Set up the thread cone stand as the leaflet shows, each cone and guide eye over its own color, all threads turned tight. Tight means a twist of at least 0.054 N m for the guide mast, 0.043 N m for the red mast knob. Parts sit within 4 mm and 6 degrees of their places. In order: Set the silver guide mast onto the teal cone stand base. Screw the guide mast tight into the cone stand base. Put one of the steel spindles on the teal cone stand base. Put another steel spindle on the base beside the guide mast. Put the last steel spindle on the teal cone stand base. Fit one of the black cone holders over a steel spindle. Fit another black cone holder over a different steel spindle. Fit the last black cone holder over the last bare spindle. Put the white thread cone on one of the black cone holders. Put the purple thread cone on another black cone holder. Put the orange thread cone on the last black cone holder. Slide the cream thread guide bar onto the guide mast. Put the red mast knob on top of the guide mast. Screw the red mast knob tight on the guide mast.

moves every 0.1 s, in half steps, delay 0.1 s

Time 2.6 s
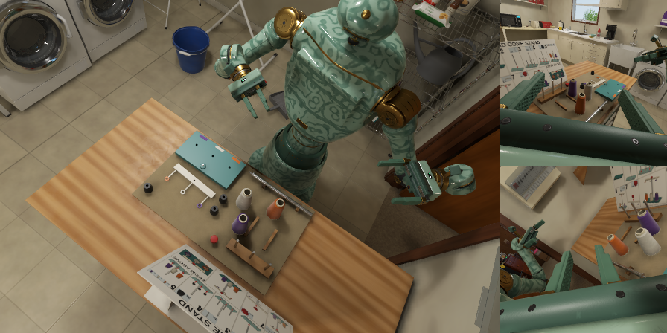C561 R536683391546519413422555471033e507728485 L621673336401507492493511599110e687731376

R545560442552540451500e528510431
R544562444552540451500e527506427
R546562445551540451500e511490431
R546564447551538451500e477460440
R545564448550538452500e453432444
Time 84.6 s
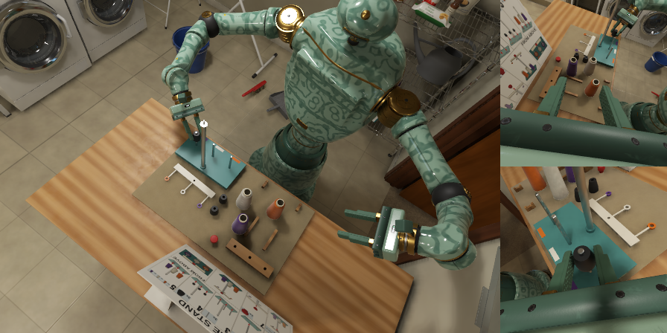C561 R484731396541557429413501450030e486693503 L582669304426557535543500591050e668673328

R501548503
R502536501499500502500
R502520501
R500510500
hold
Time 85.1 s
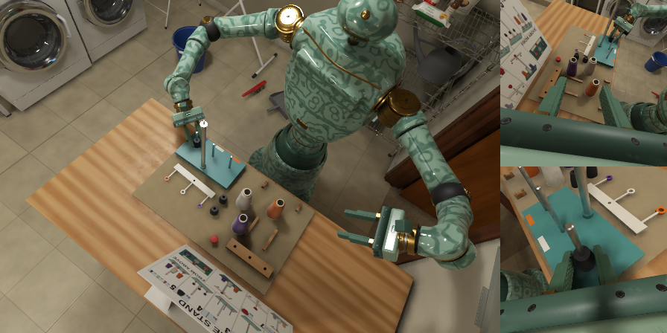C561 R485741396541557429413500451030e487697502 L582669304426557535543500591050e668673328

R499502502500502500516
hold
R500500500500500500500
hold
hold
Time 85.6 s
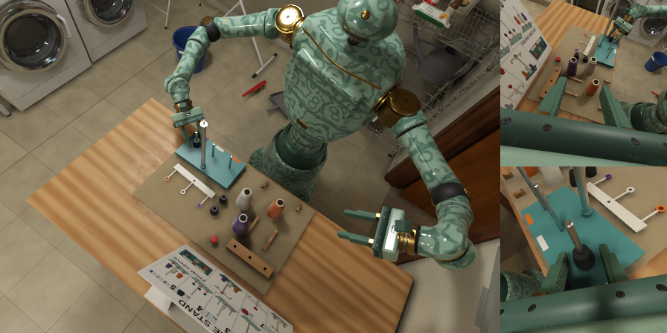C561 R484741396541557428413500451046e487697502 L582669304426557535543500591050e668673328

hold
R498490506
R496476511
R494456517
R493436523502502501500
R499412525504506501500
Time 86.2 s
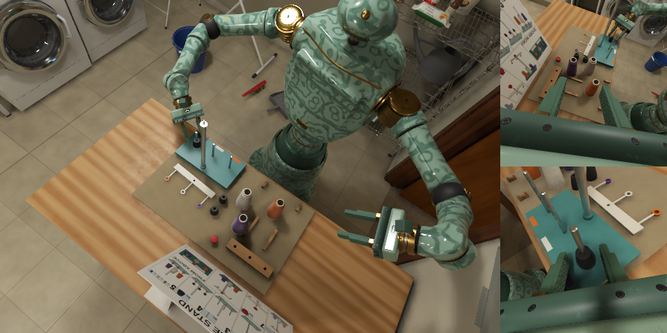C561 R484737398540557428413500451046e487695504 L582669304426557535543500591050e668673328

R509398521504508500500
R521390512506512500500
R532388501510514502500
R545390489510516502500
R554396475510516502500
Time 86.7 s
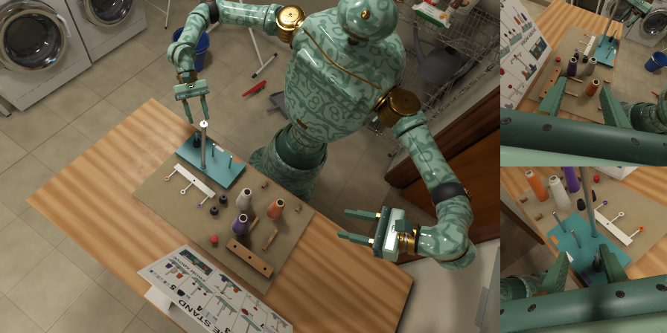C561 R487710402533562429409502459046e486682511 L582669304426557535543500591050e668673328

R562410459510516502500
R570426445510516502500
R573454431510518502500
R574478417510518502500e491464392
R568506410510518502500
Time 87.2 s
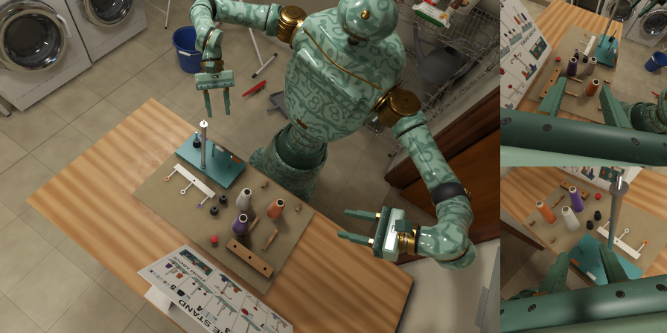C561 R504689390520570431403503475046e482672496 L582669304426557535543500591050e668673328

R556530408508516501500
R542556411508516501500
R530576415510518502500
R515592425510518502500
R502602432509518503500
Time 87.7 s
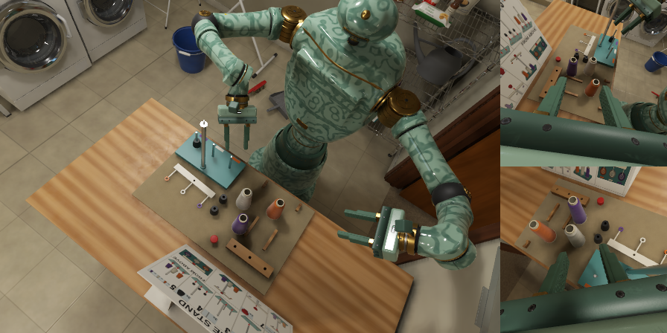C561 R518699366508576436400503491046e485670465 L582669304426557535542500591050e668673328

R490608441509518503500
R480610450510516502500 L499498502
R475608459508514501500
R473596469506510502500
R479572482504506501500
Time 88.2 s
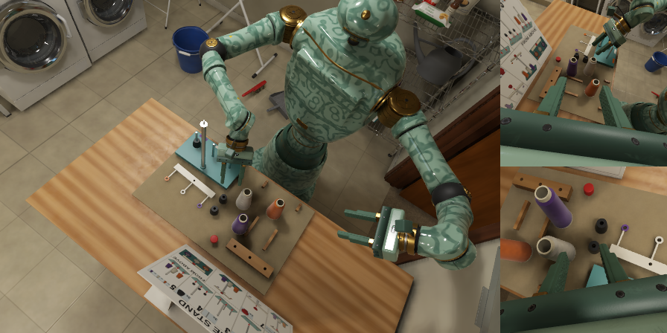C561 R515726349497582443400501506046e493681449 L582669303426557535542500591050e668673328

R485548490502504501500
R491524497
hold
hold
hold
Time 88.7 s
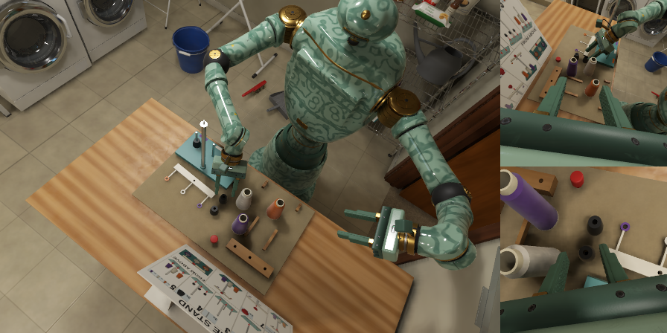C561 R512737346495583445400500509046e496687446 L582669304426557535543500591050e668673328

R498508499
R500516496
R498526493
R497532490501502498500
R497530490
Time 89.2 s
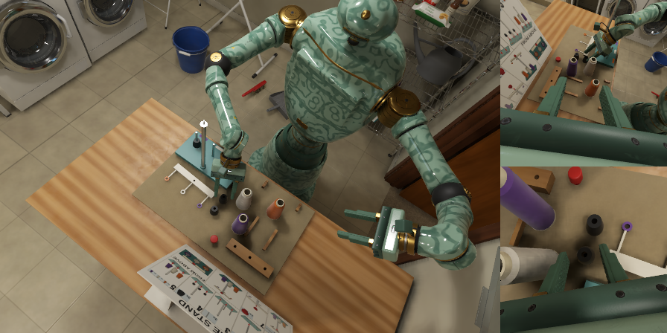C561 R511742345495583445400500510046e497689445 L582669304426557535543500591050e668673328

R500524494
R501518498
R501510498
hold
hold
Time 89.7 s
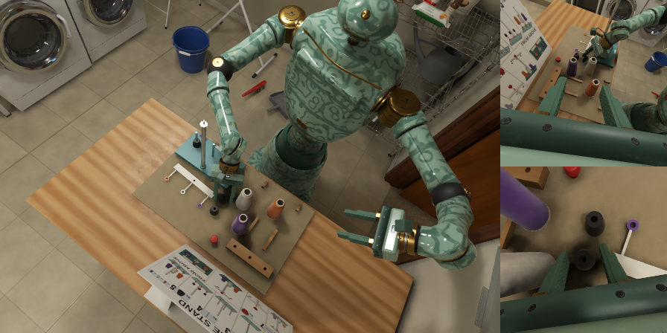C561 R511747343495583445401501510046e499692444 L582669304426557535543500591050e668673328

R499498502500500500478
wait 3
R500498500500500500492
hold
hold
R502500501
hold
hold
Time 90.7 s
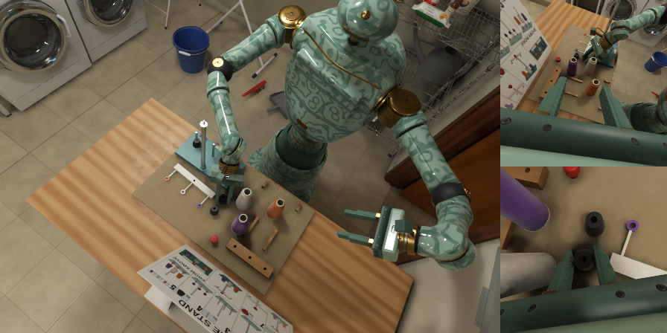C561 R511747343495583445401501510030e500692443 L582669304426557535543500591050e668673328

hold
R501488503
R502472507
R502446518
R503426533
R506410553
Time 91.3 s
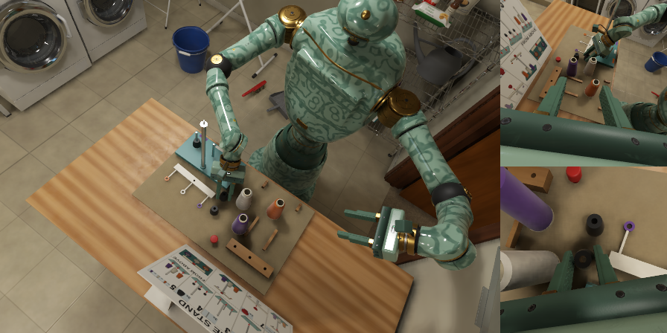C561 R511741345495583445401500510030e497689445 L582669303426557535543500591050e668673328

R509404572
R513414586500498500500
R513432592
R510462581
R510486566
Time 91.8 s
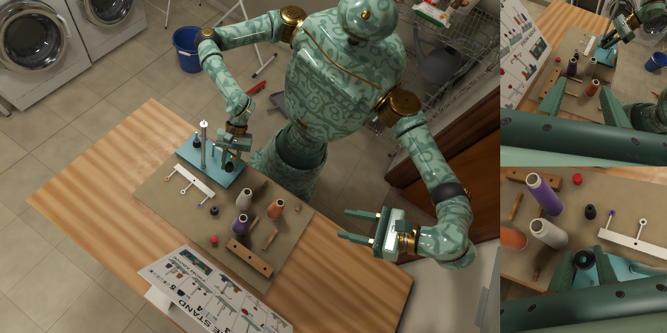C561 R514719364495583444400500510030e487677460 L582669304426557535543500590050e668673328

R506504541
R504510518
R502508507
hold
hold
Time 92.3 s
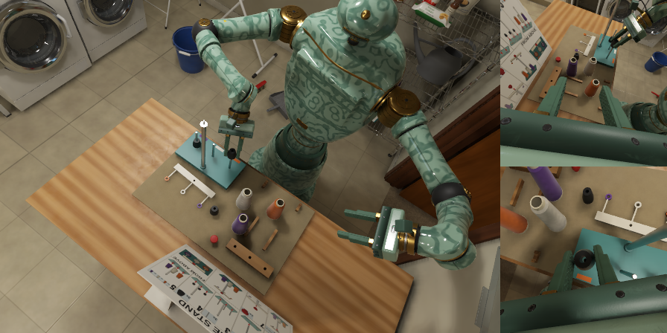C561 R515719374495583445400500509030e484676468 L582669304426557535543500591050e668673328

hold
R500500500
R500502500
R502504501
R503506503500502500500
R503508503
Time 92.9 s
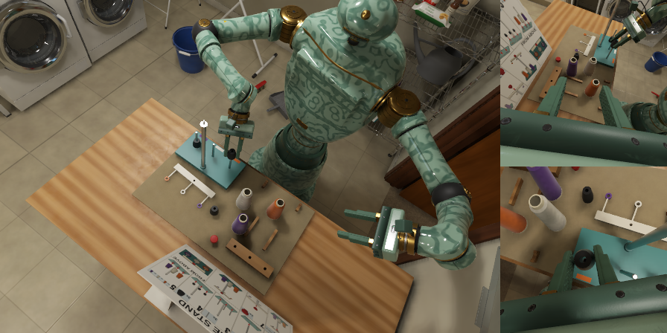C561 R515720374495583445400500510030e484677468 L582669304426557535543500591050e668673328

R501510503
R500510500
R500508500
R502506501
R502506501
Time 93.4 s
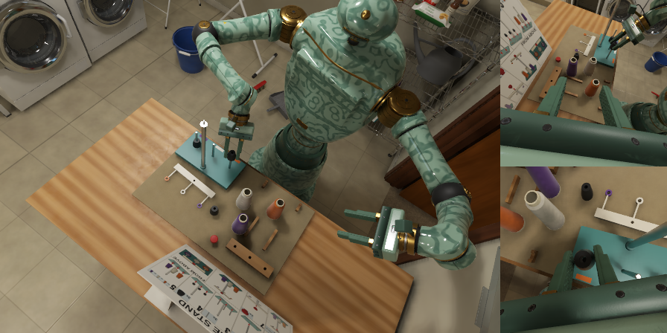C561 R515722374494583445401500510030e485678468 L582669304426557535543500591050e668673328

hold
hold
R499500502
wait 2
R502508501
R502520501
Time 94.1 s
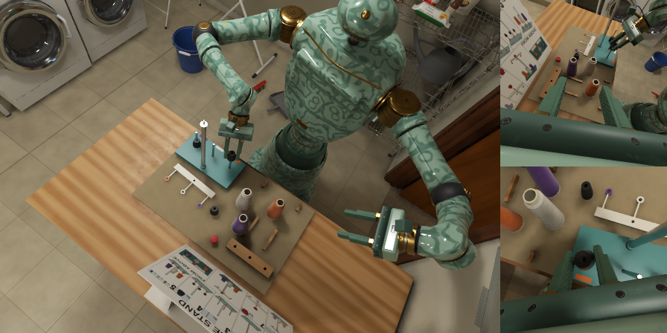C561 R515723374494583445401500510030e485679468 L582669304426557535543500591050e668673328

R500536500
R499550502
R501558503e504526501
R501556503499500502500
R502546501
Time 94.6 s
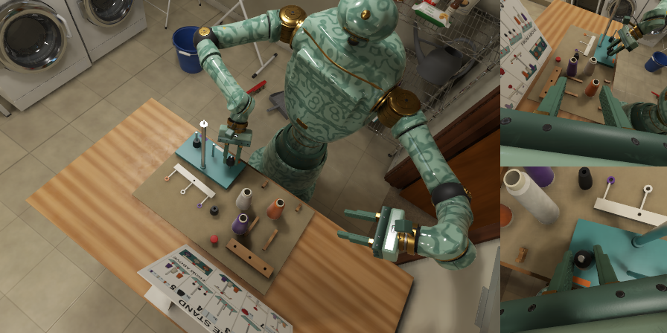C561 R515734374495583445401500510030e485684468 L582669304426557535543500591050e668673328

R502534501
R499520502
R499508502
hold
R499502502500500500516
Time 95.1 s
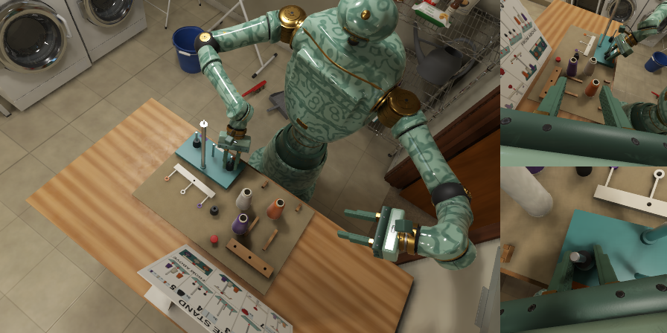C561 R515742374494583444401500510030e486689468 L582669304426557535543500591050e668673328

hold
hold
hold
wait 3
R501488503
R502474507
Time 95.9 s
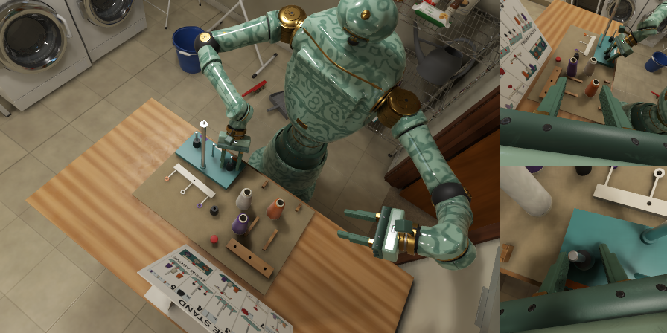C561 R515743374494583444401500510046e486689469 L582669304426557535543500591050e668673328

R501454509
R499436502500502500500
R491430479498506499500
R484432451496508500500
R477452419495508502500
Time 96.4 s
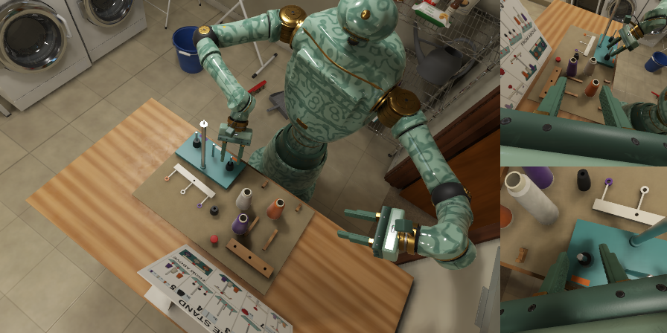C561 R514730374493583444401500512046e485682468 L582669304426557535543500591050e668673328

R473476394493510502500
R472504385491512501500
R472530391491512501500
R477550408492510504500
R482560427492510504500
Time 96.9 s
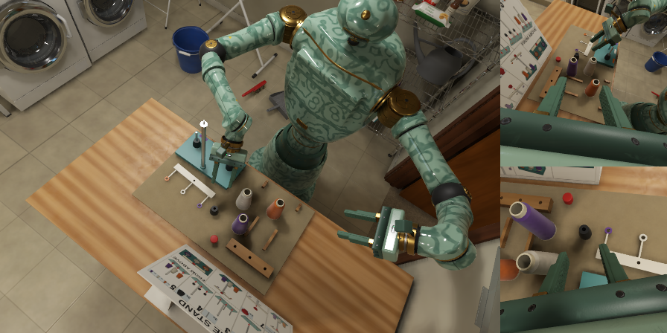C561 R507726347487579440402500521046e494682449 L582669303426557535542500591050e668673328

R488552453
R493536478496504500500
R496520492
hold
hold
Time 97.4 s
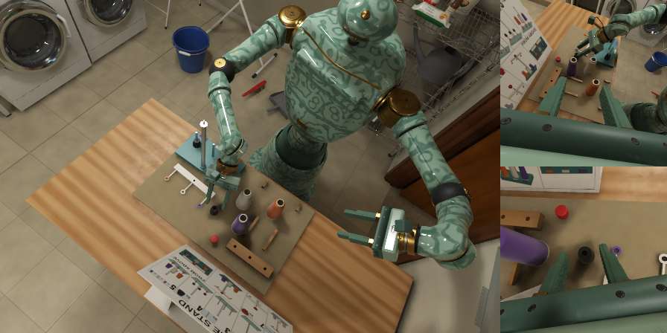C561 R504737335483577438404500527046e502690440 L582669304426557535543500591050e668673328

hold
R500506500
R500516496
R499526491
R498530489500502500500
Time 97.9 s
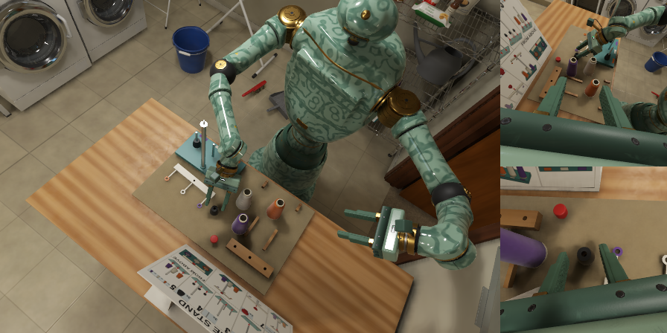C561 R504740334483577438404500527046e502691439 L582669304426557535543500591050e668673328

R497528490
R498524493
R500514496
R499508497
hold
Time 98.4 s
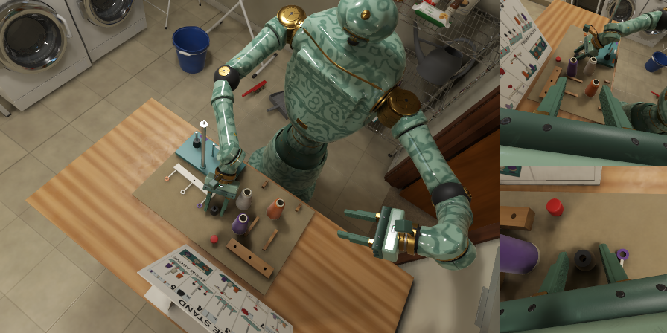C561 R503747332482577438404500528046e506695437 L582669304426557535543500591050e668673328

R500500500
R500500500500500500478
hold
hold
hold
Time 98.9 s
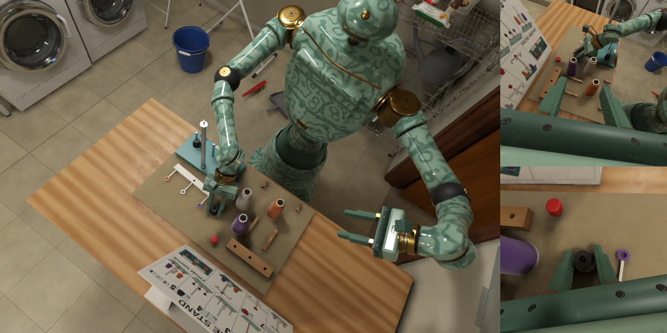C561 R503747332483577438404500528030e506695437 L582669304426557535543500591050e668673328

hold
R501498503500500500492
hold
R500498500
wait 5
R501498503
hold
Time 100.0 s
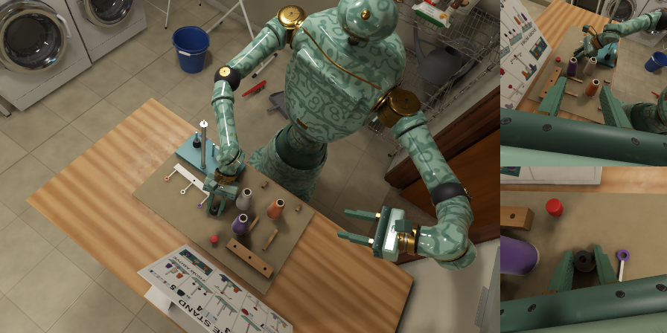C561 R503747332483577438404500528030e506695437 L582669304426557535543500591050e668673328

hold
hold
R500488500
R502472501
R503446503500498500500
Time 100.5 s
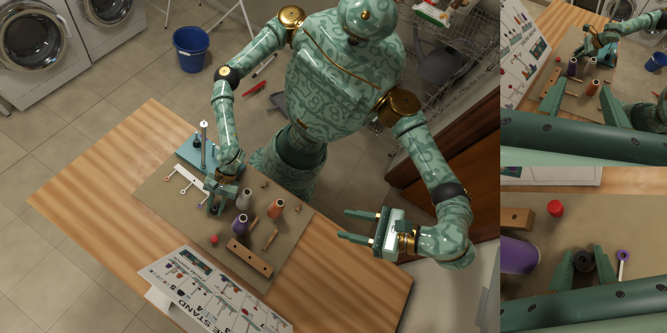C561 R503745332483577438404500528030e506694437 L582669304426557535543500591050e668673328

R505422504
R507400509500496500500
R511386515500494500500
R511378521500494500500
R510380529501494498500
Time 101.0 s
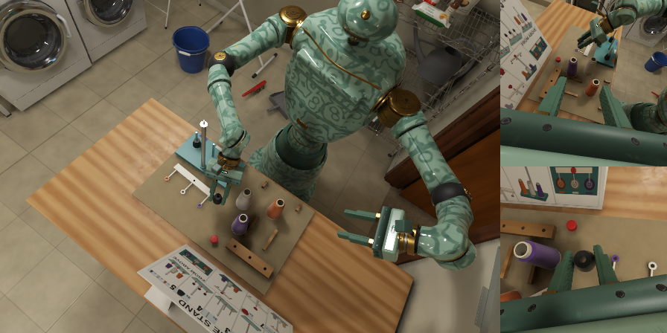C561 R505721334485576437403500524030e501682439 L582669304426557535543500590050e668673328

R512386543503494499500
R509394555502492501500
R509410574500492500500
R504432591500494500500
R499464604500494500500
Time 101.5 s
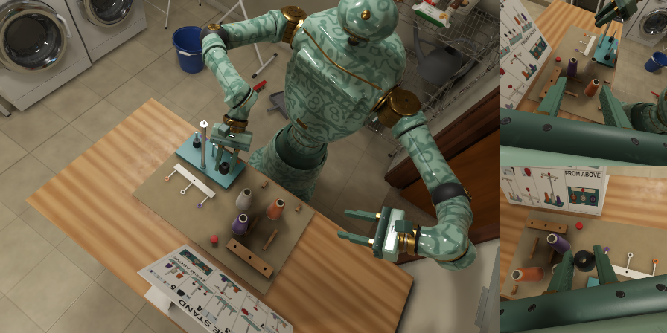C561 R508693349488576437402500518030e493666449 L582669303426557535543500590050e668673328

R495496611501494498500
R488532607501494498500
R483558598503492499500
R476582581503492499500
R472592562500494500500e491546580
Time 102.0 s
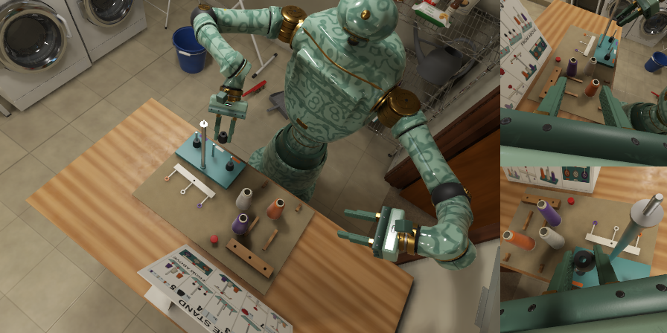C561 R505699376492576436401500512030e483669474 L582669304426557535543500590050e668673328

R473588543500496500500
R478574526
R484552513
R492528505
hold
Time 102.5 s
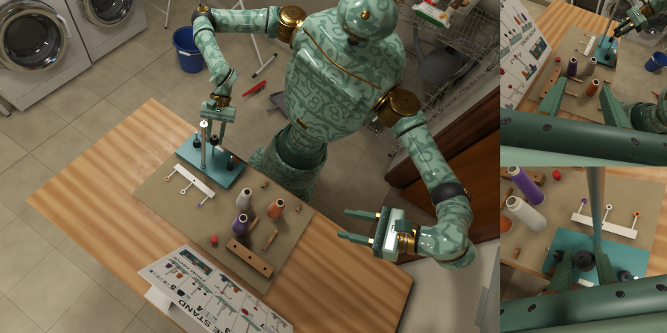C561 R499718385494577436400500510030e482679488 L582669304426557535543500591050e668673328

hold
hold
R502500501
R502502501
R500506500
R500508500
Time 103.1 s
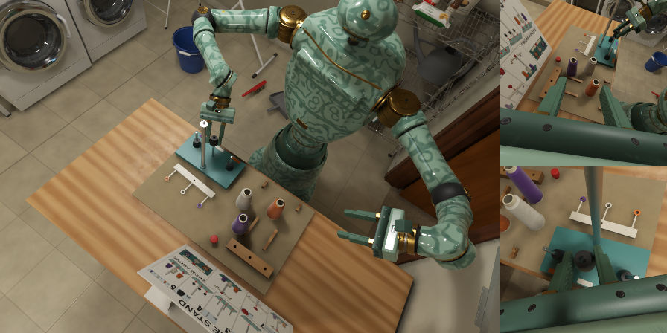C561 R499719385494577436400500510030e482680489 L582669304426557535543500591050e668673328

R502508501
R502508501
R502508501
R500508500
R500506500
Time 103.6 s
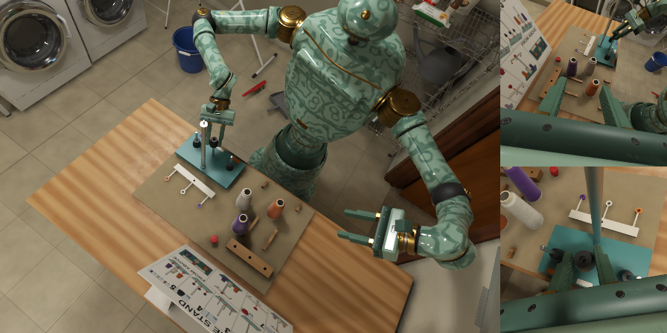C561 R499721385494577436400500510030e482681489 L582669304426557535543500591050e668673328

R502506501
R501504503
hold
hold
hold
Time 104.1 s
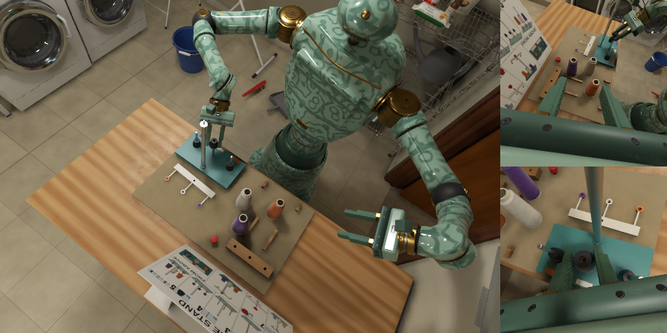C561 R499723385494577436400500510030e482682489 L582669304426557535543500591050e668673328

R500508500
R500520500
R502538501
R502550501502500501500
R502558501
R502556501
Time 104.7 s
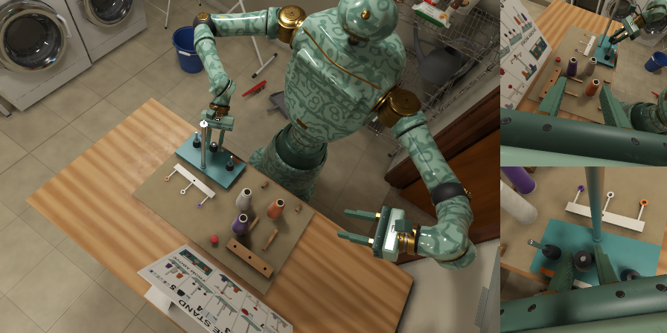C561 R499731385494577437400500510030e483686489 L582669304426557535543500591050e668673328

R501546503
R501534503
R501522503
R500510500
hold
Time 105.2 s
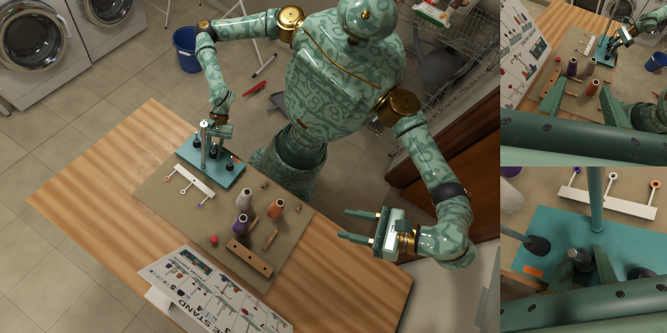C561 R499742385493577436400500510030e484692489 L582669304426557535543500591050e668673328

R502502501501500498516
hold
hold
hold
R499498502
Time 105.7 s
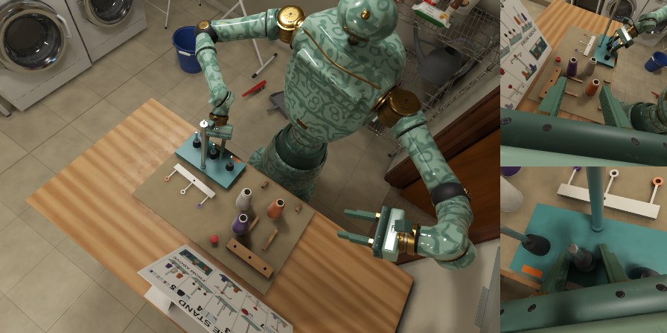C561 R499742385494577437400501510046e484692488 L582669304426557535543500591050e668673328

hold
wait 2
R500488504499500502516
R501476509
R504456512e492470510
R506436513498498499500
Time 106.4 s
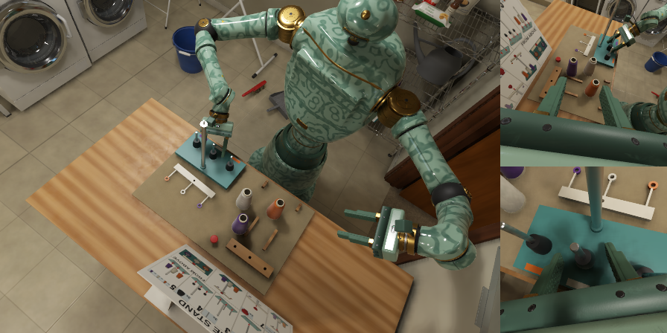C561 R499739386494577437400500510062e484691490 L582669304426557535543500591050e668673328

R516418504494496498500
R526410486492492499500
R542412462489488500500
R555424437485486499500
R563448417485484499500
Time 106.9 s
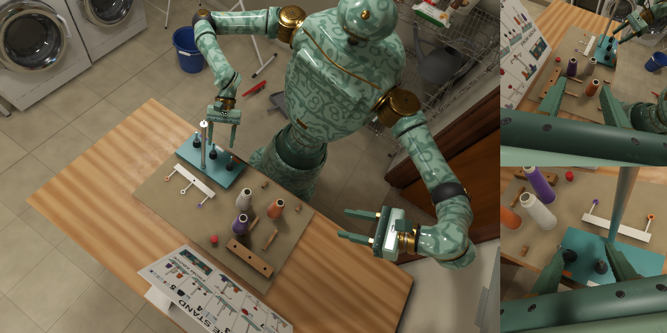C561 R505719383498573432400501504062e482682488 L582669304426557535543500591050e668673328

R565468405485484501500
R567490401483484500500e519514409
R565506400483486500500
R557522410485488501500
R546532423487488500500
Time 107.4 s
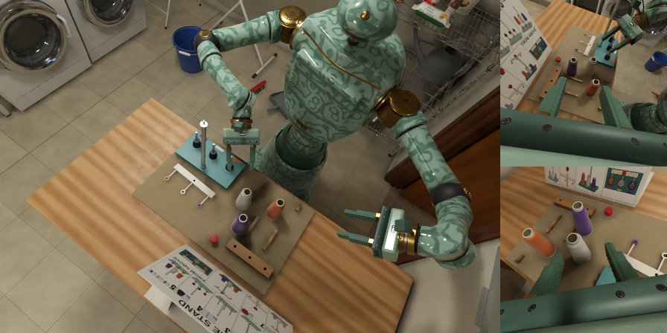C561 R524713355509562422401500489062e486684465 L582669304426557535543500591050e668673328

R528532447492492499500
R516526470494496500500
R507516488
hold
hold
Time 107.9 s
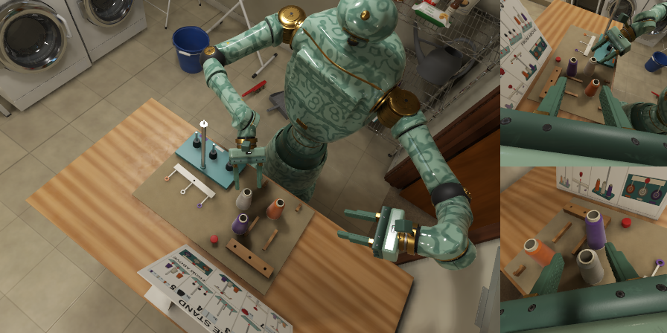C561 R530719345514557419401500483062e492692455 L582669304426557535543500591050e668673328

hold
hold
R499510497
R500522494
R502538488
R504552484503502499500
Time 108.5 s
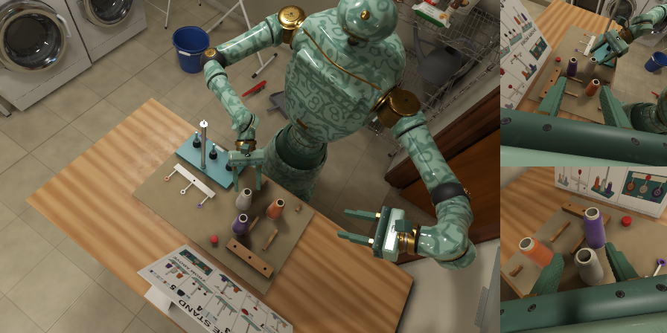C561 R529722344514557419401500483062e493693454 L582669304426557535543500591050e668673328

R503552486
R502542488
R503528493
R501516496
hold
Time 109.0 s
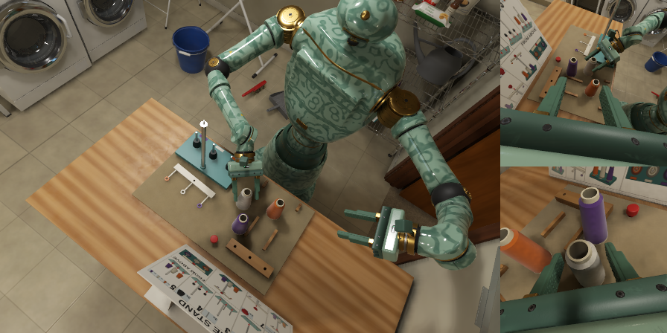C561 R530734340513558420401501484062e497700452 L582669304426557535543500591050e668673328

hold
R501498503500500500476
hold
hold
hold
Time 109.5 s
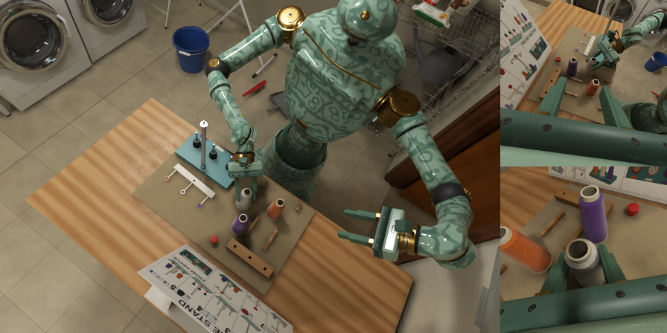C561 R530734340513558420401501484042e497700452 L582669304426557535543500591050e668673328

hold
R500500500500500500495
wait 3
R501488503
R502474507
R499452519
R496432535e471458526
R488418555e462448544
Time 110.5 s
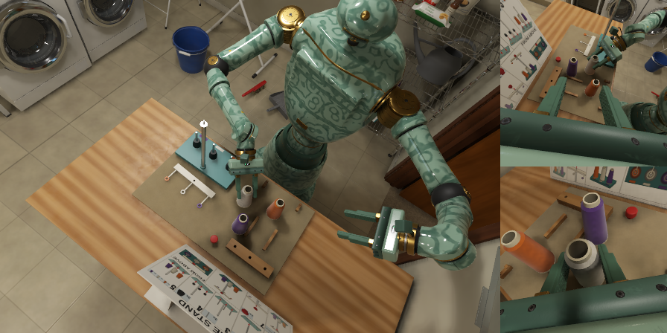C561 R530729342513558420401501484042e495698453 L582669303426557535543500591050e668673328

R477412573e458448561
R467416584500498500500e457448576
R456424588
R447436591
R437444594
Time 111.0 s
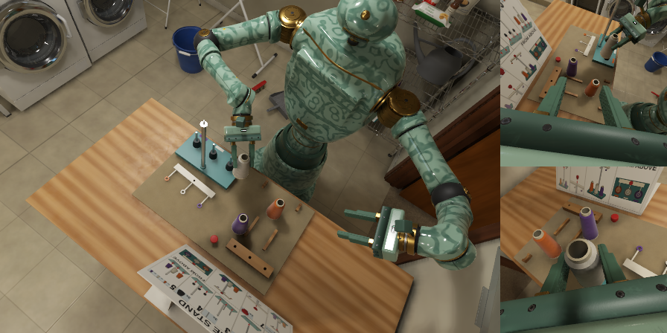C561 R524709359513558420401500484042e485684470 L582669304426557535543500590050e668673328

R429464587
R423486574
R430508551
R444524530
R467524513499500502500
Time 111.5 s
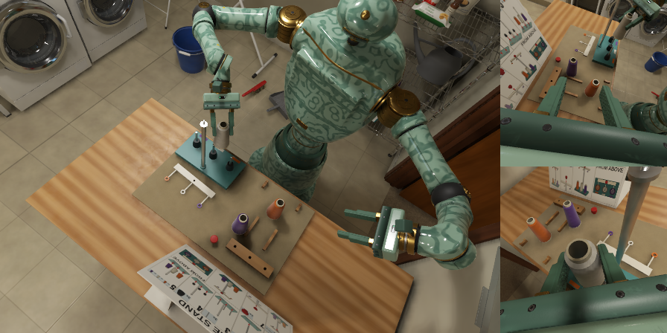C561 R505700382514558420401500483042e482680495 L582669304426557535543500591050e668673328

R483518504
R496508500
hold
hold
R501508503
